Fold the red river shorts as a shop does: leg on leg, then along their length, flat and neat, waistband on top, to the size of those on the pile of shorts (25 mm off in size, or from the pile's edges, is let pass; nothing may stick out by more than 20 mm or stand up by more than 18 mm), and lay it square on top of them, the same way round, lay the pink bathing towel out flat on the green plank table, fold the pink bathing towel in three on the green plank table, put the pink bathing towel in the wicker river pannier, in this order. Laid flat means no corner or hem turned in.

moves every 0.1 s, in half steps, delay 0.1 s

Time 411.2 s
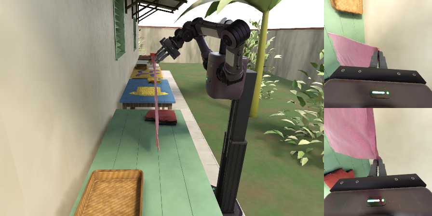C520 R489537617427568498432427498004e572495684 L491537537427568498432427498004e577497475

R458498501499500508500 L456498498500500506500e482498511
R456500500500500506500 L454500500500500506500e480496515
R454500500500500506500 L454500500500500506500
R451502501499500508500 L454500500500500506500
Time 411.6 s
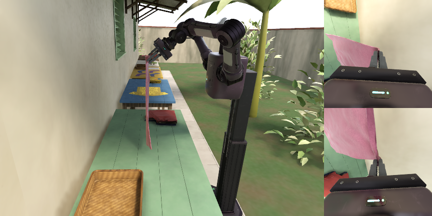C520 R478537617423564498436423498004e568496682 L480537538423564498436423499004e573497477

R451502501499500508500 L451502501499500508500
R453500502500500506500 L451502501499500508500
R456500500500500506500e479502487 L454500500500500506500
R456500500499500508500e480502485 L456500498500500506500
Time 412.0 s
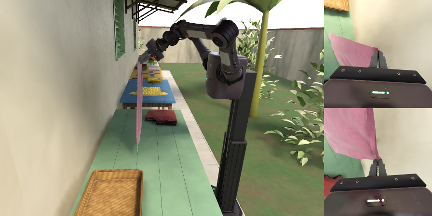C520 R466538617421561498439421498004e563497679 L468538538420560498440420499004e567498479

R456500500499500508500e477504486 L456502498498500506500
R454502500500500506500 L456502498500500506500
R454502500500500506500 L454502500499500508500e475502517
R454502500499500508500 L452502499499498508500e477502520
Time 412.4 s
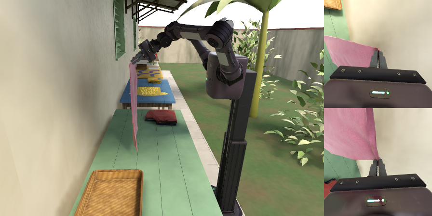C520 R455539617418557498443418498004e559497676 L457539538418557498443418499004e562499482

R454502500499500508500 L454502500500500506500
R454502500499500508500 L454502498500500506500
R456502498499500508500 L454502498499500508500
R456502498499500508500 L456504498499500508500
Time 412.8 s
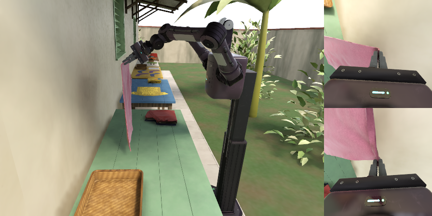C520 R444540617415553498447415499004e553499673 L446540537415553497447415499004e557500486

R454504498499500508500e473510479 L454504498499500508500
R454504500499500508500e473510479 L454504498499500508500
R456504500499500508500e473514481 L454506498499500508500
R456506500499500508500e471516480 L456506498501500509500
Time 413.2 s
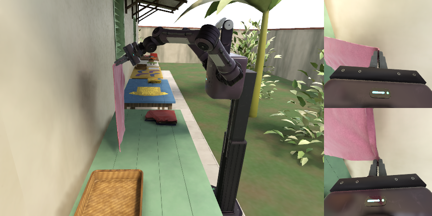C520 R432541616412548498452412499004e548501670 L434541537413548497452412499004e552502489

R456506500499500508500 L456506498501500509500
R454506498499500508500 L454506498499500508500
R454508498499500508500e465536484 L456508498499500508500
R456508500501500509500 L456506498499500508500
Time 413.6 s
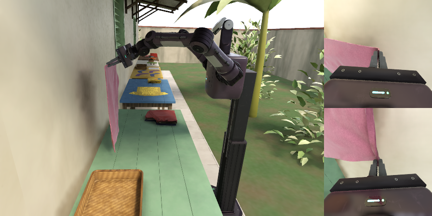C520 R421543616410544498456410499004e542504666 L423543536410543497457410499004e546505492

R460506502499500508500 L458506501500500506500e466530520
R465504499499500508500 L465506499500500506500
R475504500500500506500 L475504498500500506500
R485500499 L486502498
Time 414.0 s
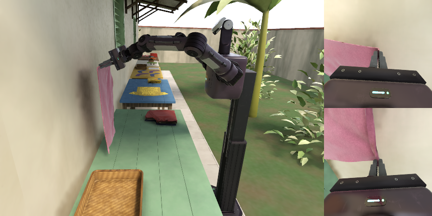C520 R411546616408539498461408499004e537510662 L413545536408539497461408499004e541510495

L496498499
R504496501499500502500
hold
hold
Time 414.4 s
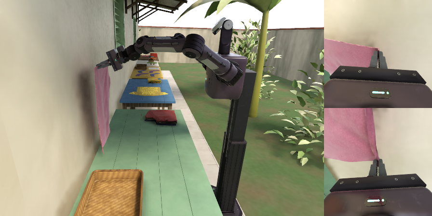C520 R408546616407538498462407499004e536511661 L410546536407538497462407499004e539511496

hold
hold
R503498497
R505498497 L503498497
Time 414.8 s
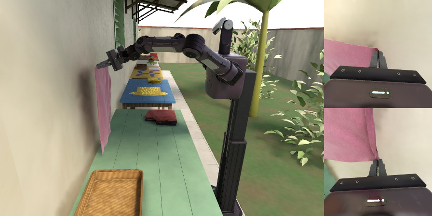C520 R408546616407538498462407499004e536511661 L410546536407538497462407499004e539512497

hold
hold
hold
hold
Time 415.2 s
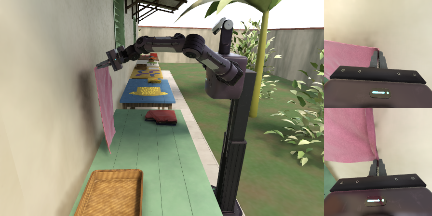C520 R409546615407538498462407499004e536511661 L410546536407538497462407499004e539512496

hold
hold
hold
hold
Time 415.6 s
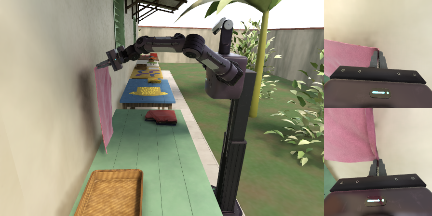C520 R408546615407538498462407499004e535511661 L410546536407538497462407499004e539512496

hold
hold
R504508499500500500500 L504508499
R506522500501500498500 L506522500501500498500
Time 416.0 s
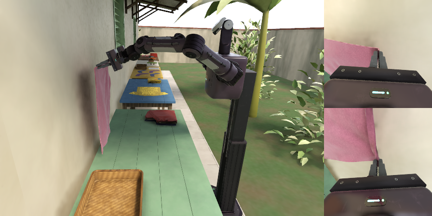C520 R408546615407538498462407499004e535511661 L410546536407538497462407499004e539512496

R508538501499500496500 L509538499500500494500
R510548501500500494500 L511548499500500494500
R521552501501500492500 L521554501501500492500
R531552502501500490500e497510503 L532552500499500489500e496510499
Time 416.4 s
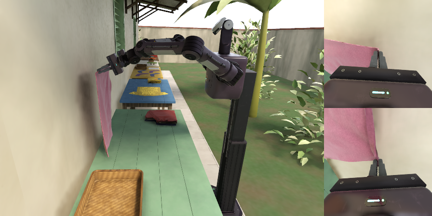C520 R409554615409541498459409499004e534514662 L411554536409541498459409499004e538514495

R546548502499500489500e501504509 L544546500499500489500e502502494
R556544503499500489500 L554544501501498490500
R556544502501500490500 L556544502499498489500
R552546502502500488500 L552546500500500487500
